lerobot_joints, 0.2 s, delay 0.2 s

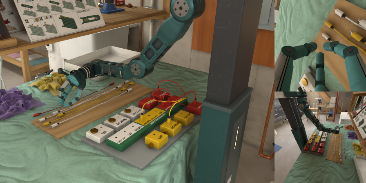R joints -2 29 55 86 -84 85, 551 226 905, 6 71 -70, -5 -70 -71, 16, tips 0 -16 153, 14 8 153, -14 8 153. Torso joints 721. Base. Camera -465 1075 1549, 53 -74 -42, -81 -59 2
{"j1.pos": -1.6, "j2.pos": 29.4, "j3.pos": 55.4, "j4.pos": 86.0, "j5.pos": -83.9, "j6.pos": 84.9, "grip.pos": 11, "thumb_x.pos": 0.0, "thumb_y.pos": -16.5, "thumb_z.pos": 152.8, "index_x.pos": 14.0, "index_y.pos": 8.1, "index_z.pos": 152.5, "middle_x.pos": -13.9, "middle_y.pos": 8.1, "middle_z.pos": 152.7, "t1.pos": 720.5, "forward.pos": 0.0, "left.pos": 0.0, "turn_left.pos": 0.0}

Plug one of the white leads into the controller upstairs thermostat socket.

{"j1.pos": -1.6, "j2.pos": 29.1, "j3.pos": 57.2, "j4.pos": 85.7, "j5.pos": -84.0, "j6.pos": 86.5, "grip.pos": 11, "thumb_x.pos": 0.0, "thumb_y.pos": -16.1, "thumb_z.pos": 153.1, "index_x.pos": 14.1, "index_y.pos": 8.0, "index_z.pos": 152.9, "middle_x.pos": -14.2, "middle_y.pos": 8.2, "middle_z.pos": 152.8, "t1.pos": 678.3, "forward.pos": 0.2, "left.pos": 0.0, "turn_left.pos": 0.0}
